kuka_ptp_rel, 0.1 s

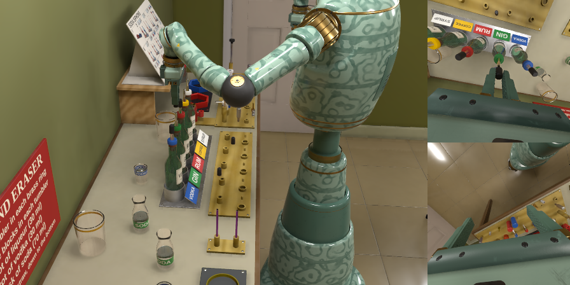R joints -6 126 -26 133 112 -49 45, 255 -417 293, -1 0 -100, -1 100 0, 110. L joints 46 58 -33 101 125 -140 102, 428 392 312, 0 -1 -100, -34 94 -1, 15. Torso joints 520. Base. Camera -300 1708 1011, 36 -79 -50, -91 -41 1

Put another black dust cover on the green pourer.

R: PTP_REL {A1 0.09, A2 0.04, A3 -0.10, A4 0.08, A5 -0.06, A6 0.05, A7 0.02}
L: PTP_REL {A1 -0.06, A2 0.07, A3 0.04, A4 0.09, A5 0.01, A6 0.04, A7 0.00}
L: GRIP(8.7)
